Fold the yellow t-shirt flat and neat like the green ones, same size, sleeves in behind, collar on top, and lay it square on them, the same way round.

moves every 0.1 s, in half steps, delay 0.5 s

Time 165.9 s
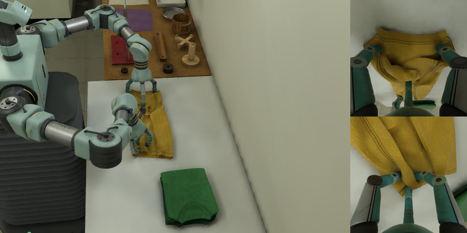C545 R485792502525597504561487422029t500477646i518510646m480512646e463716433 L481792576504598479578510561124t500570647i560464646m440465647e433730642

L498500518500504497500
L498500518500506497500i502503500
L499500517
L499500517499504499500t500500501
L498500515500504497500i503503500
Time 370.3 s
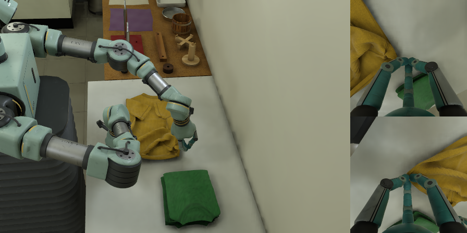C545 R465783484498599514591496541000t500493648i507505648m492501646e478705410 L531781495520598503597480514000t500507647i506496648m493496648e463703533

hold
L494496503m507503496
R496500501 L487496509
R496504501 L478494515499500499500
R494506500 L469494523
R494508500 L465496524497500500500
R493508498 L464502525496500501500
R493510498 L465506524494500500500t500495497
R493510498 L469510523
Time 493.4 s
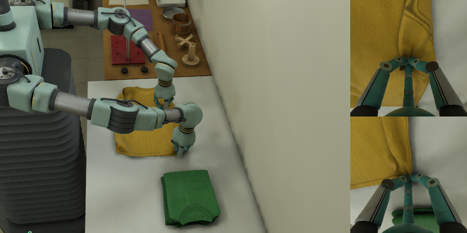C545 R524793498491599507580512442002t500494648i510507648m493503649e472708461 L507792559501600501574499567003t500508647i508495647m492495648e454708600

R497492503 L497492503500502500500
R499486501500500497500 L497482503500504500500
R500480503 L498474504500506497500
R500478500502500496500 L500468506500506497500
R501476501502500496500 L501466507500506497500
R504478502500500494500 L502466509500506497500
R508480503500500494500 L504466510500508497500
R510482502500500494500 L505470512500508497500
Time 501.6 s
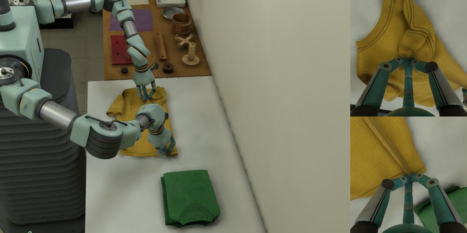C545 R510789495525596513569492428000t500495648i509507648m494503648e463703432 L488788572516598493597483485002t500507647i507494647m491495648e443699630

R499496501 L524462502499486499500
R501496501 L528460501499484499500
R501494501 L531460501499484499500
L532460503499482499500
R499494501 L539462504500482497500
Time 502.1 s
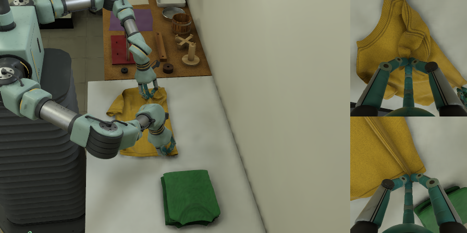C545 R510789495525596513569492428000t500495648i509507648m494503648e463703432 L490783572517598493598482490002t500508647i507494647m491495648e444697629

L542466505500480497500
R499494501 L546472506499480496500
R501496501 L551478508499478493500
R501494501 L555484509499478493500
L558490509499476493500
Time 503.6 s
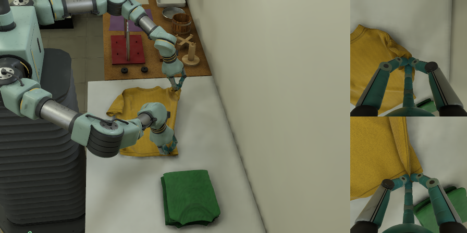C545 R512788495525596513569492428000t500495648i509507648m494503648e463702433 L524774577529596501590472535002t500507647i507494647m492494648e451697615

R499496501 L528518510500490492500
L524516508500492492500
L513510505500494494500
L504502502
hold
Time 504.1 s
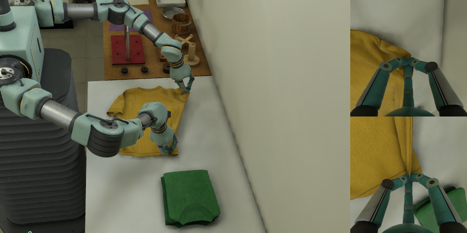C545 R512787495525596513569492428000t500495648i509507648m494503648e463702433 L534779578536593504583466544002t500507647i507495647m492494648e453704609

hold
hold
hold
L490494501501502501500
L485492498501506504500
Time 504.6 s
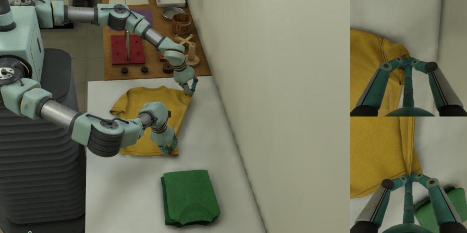C545 R512787495525596513569492428000t500495648i509507648m494503648e463702433 L537782579538592506580463547002t500507647i507495647m492494648e453706605

R497498500 L480488496503510506500
L476488495502512509500
L475488493502512509500
R496498501 L472488493502514509500
R496500501 L471488492504514510500
L468488492504516510500
R496500501 L468488492504516510500
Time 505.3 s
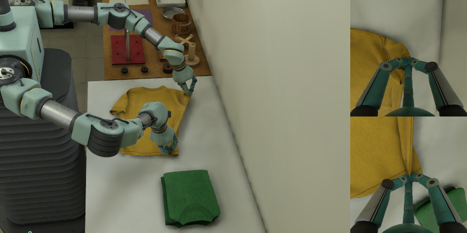C545 R512788495525596513569492428000t500495648i509507648m494503648e463702433 L535781578536593505584466542002t500507647i507495647m492494648e453705607

L466488493501516510500
R494498500 L465488491500518508500
R494498500 L462490491498518510500
R494500500 L461490493500520508500
L461492493501518510500
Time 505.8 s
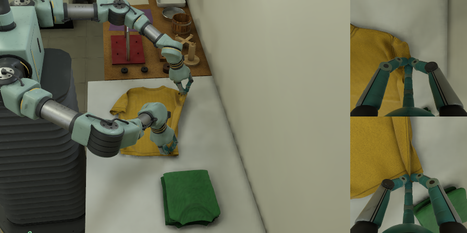C545 R512788495525596513568492428000t500495648i509507648m494503648e463703433 L529779576529596504590471531002t500507647i507495647m492494648e453701609

R496500501 L459496494500520508500
L461500493498520510500
R496500501 L461504496498520507500
R496500501 L461504496498520507500
L459508494498520507500
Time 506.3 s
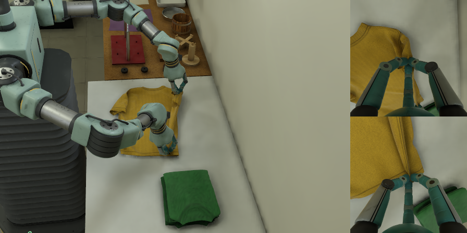C545 R511789495525596513568492428000t500495648i509507648m494503648e463703433 L521777574523597501596478518002t500507647i507495647m492495648e452698613

R494500500 L462510494498520507500
L466514496498520507500
L468516497498520504500
R497498500 L470516497498518504500
R497500500 L470518497499514501500
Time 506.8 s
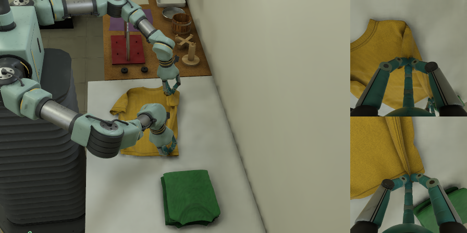C545 R511789495525596513569492428000t500495648i509507648m494503648e463703433 L512778572517599497599483503002t500507647i507495647m492495648e450698617

L473518497499512501500
R496500501 L476518498500512500500
R496498501 L482516498500512500500
L482516498500512500500
R497498500 L483514499500510500500
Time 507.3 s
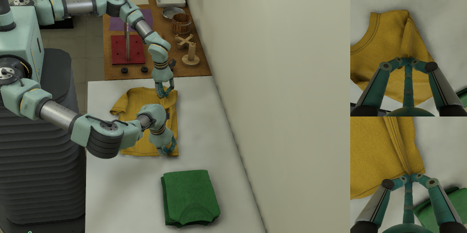C545 R511790495525596513569492428000t500495648i509507648m494503648e463703432 L505782571512599493599487489001t500507647i507495647m492495648e449700620

L485512498500508500500
R496498501 L490506501
hold
hold
hold
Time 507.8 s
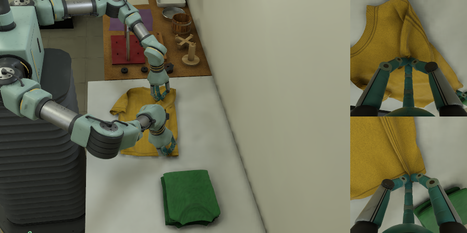C545 R510790495525596513568492428000t500495648i509507648m494503648e463704432 L501787571511599492597487480001t500507647i507495647m492495648e448702622

hold
hold
hold
L497498500
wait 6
R497498500499500501500 L494498500
R497498500497500503500 L493500501
R497500500497500506500 L490502501
R496500501497500508500 L487504501
R496500501497500508500 L484504501501502501500
R496500501497500508500 L484504501
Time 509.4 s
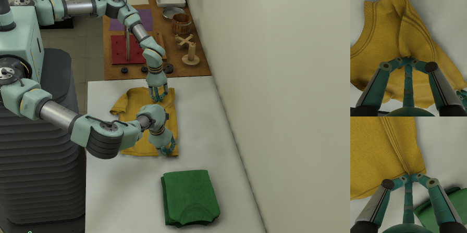C545 R510790495525596513568492428000t500495648i509507648m494503648e463704432 L500788570511599492597487478001t500507647i507495647m492495648e448703622

R496500501495500507500 L484504501503500500500
R496500501495500507500 L486504499
R496498501495500507500 L486504499
R497498500497500506500 L490502501
R497498500498500504500
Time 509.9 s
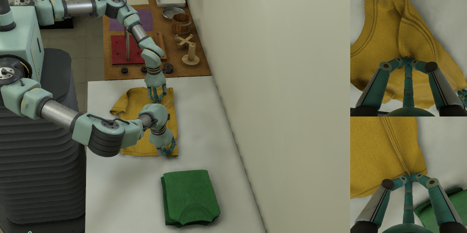C545 R510791495520598510569494428000t500495648i509507648m494503648e464703435 L498789570511599492597488477001t500507647i507495647m492495648e447703623

L494498500
hold
hold
hold
hold
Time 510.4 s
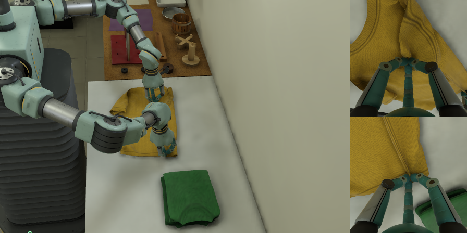C545 R509791495515599507569495428000t500495648i509507648m494503648e465703437 L496790570511599494597488478001t500507647i507495647m492495648e447703623

Ri478485484m522487483 Lt500482489i480513485
Rt500511492i485490489m514492488 Lt500490493i488508490m515509489
Rt500494497i500498496m498501496 Lt500506498i503500497m499500496
Rt500482499i510504499m486508499 Lt500517500i513493500m488493499
Rt500481500i512506500m485510500 Lt500518500i515492501m486491500
Ri512506501m486509501
Rt500496501i505503501m494504501 Lt500504500i506497501m494497501
hold
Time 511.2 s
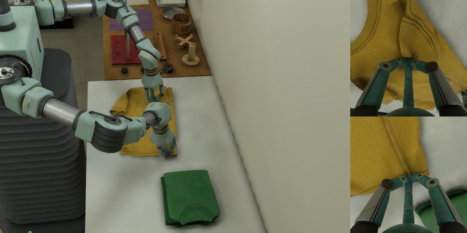C545 R509791495514599507569496428001t500493646i509507647m494503646e465703437 L496790570511599494597488478003t500509646i508495646m491495646e447703623

Rt500501500
hold
hold
R492496500498500504500
R486494499497500506500 L494496500
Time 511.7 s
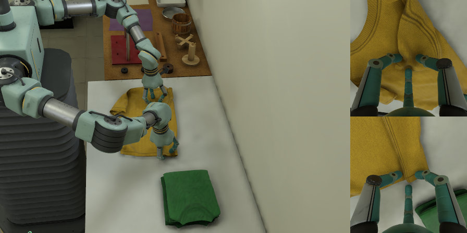C545 R509791495514599507569496428033t500476647i521512647m479512647e465703437 L496790570511599494597488477035t500525647i522487647m478487647e447703623

R483494499497500508500 L492496500
R483494499497500508500 L489494500e501494499
R483494499497500508500e507492513
R483494499497498508500e505492512 L492494500
R486488499 L494490500
R489484500 L494484500
R492480500 L496478501500498500500
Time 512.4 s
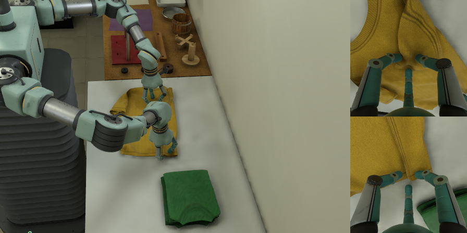C545 R507791494509599506569498428033t500476647i521512647m479512647e466702438 L495790570511599493597488477035t500525647i522487647m478487647e447703624

R492474500500498500500 L496472501
R490472498 L494470500500496500500
R487470498500496500500 L493468501
R486468499 L489466500500496500500
R483466499500496500500 L483466499500496500500
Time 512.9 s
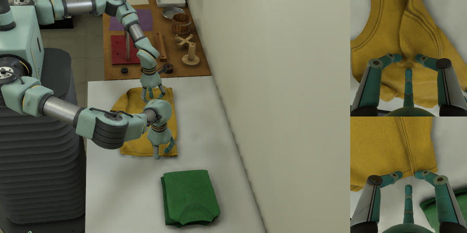C545 R504789494506600505570499429033t500476647i521512647m479512647e466700438 L494788570511599494597488478035t500525647i522487647m478487647e447700624

R477466499499492499500 L478464496499490501500
R472468499499488499500 L471466495500484503500
R467468500499484499500 L463466493501480504500
R463470498499484501500 L456466494503478503500
R459470500499484501500 L449468492503476503500
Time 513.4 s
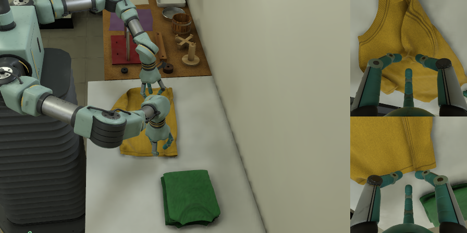C545 R502783494505600505572499430033t500476647i521512647m479512647e465696436 L493781570511599494597488480035t500525647i522487647m478487647e446696625

R456470500499484501500 L445468491503476503500
R455470501499484499500 L442470491501476504500
R453474499499484499500 L440472490500478503500
R452476501499484499500 L440474490500478503500
R455478501500484500500 L440474490501480501500
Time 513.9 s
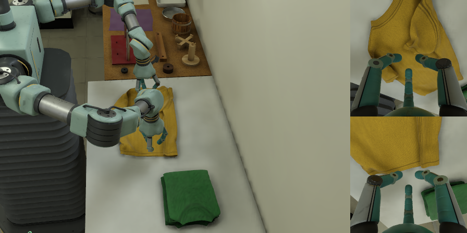C545 R495776493505600504579499439033t500476647i521512647m479512647e463691432 L484774568510599496599490495035t500525647i522487647m478487647e445691628

R457478501500486500500 L442476491503482503500
R460480501500488500500 L447480492503484503500
R463482501499490501500 L454482491501486504500
R469484502499492501500 L461484493500488503500
R479490501500494500500 L473488495500492503500
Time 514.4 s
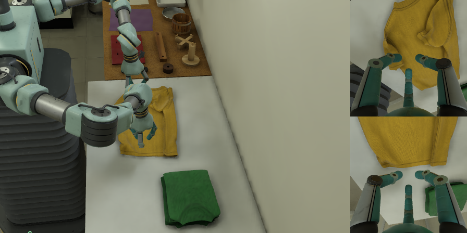C545 R485771493506600504586497449033t500476647i521512647m479512647e460687428 L472768566509600499599492513035t500525647i522487647m478487647e443687629

R490494501 L486494499500496500500
hold
hold
hold
R491504502500494500500t500496500i503502500m497501500 L496506498
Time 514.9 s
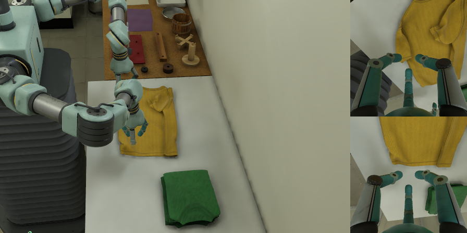C545 R478767493505600505590497456033t500476647i521512647m479512647e459684426 L462765564507600500597493523035t500525647i522487647m478487647e443685629

R483512505499488499500t500492500i507504500m494504500 L493516495500500503500
R476520506500482497500 L492526491
R473524506500478497500 L492530488500498503500
R470528506501474499500m498501500 L491534487500498503500
R469530507501472499500 L488536487498498504500
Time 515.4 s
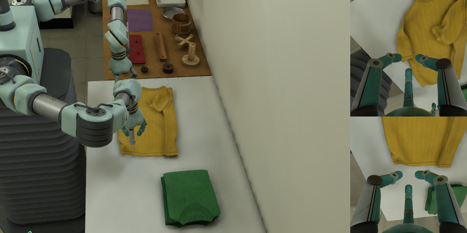C545 R478767493505600505590497457034t500475647i521513647m478513647e459684426 L462765564507600501597493524035t500525647i522487647m478487647e443685629

R469530507503474497500 L489536488498498504500
R469528507502476496500 L489534488
R471524507500478497500 L491530490500500503500
R476518506501482499500 L492524491500500503500
R486510505501488499500 L493514495
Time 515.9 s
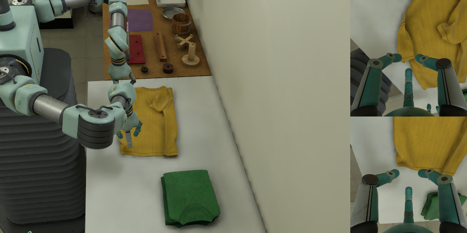C545 R472774495506600506596496474048t500468647i528516647m472516647e459688427 L460772561504600500597496524035t500525647i522487647m478487647e445691627

hold
hold
hold
R497514500 L500512500
R497530500 L500528500
